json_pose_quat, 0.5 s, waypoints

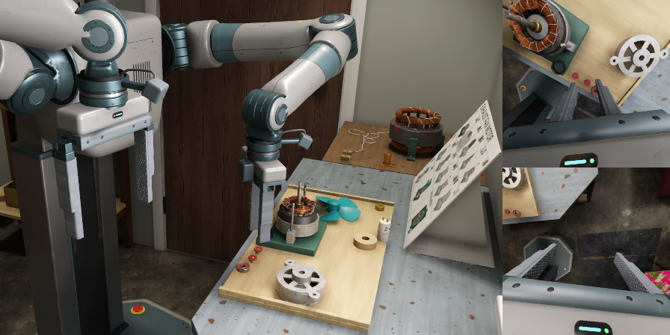R 457 -376 263, 0 0 -100, 0 -100 0, 128. L 508 -28 86, 0 1 -100, 80 -60 0, 41. Base. Camera 993 -867 635, -48 79 -39, 84 53 4
{"right": {"position": [0.457, -0.376, 0.263], "rotation": [0.001, -1.000, 0.001, 0.001], "gripper": 0.128}, "left": {"position": [0.508, -0.028, 0.086], "rotation": [0.003, -0.895, -0.446, -0.001], "gripper": 0.041}, "base": [0.000, 0.000, 0.000]}

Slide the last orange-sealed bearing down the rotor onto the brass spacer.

{"right": {"position": [0.457, -0.375, 0.263]}, "left": {"position": [0.501, -0.075, 0.043], "rotation": [-0.001, -0.895, -0.446, -0.001]}, "base": [0.000, 0.001, 0.000]}
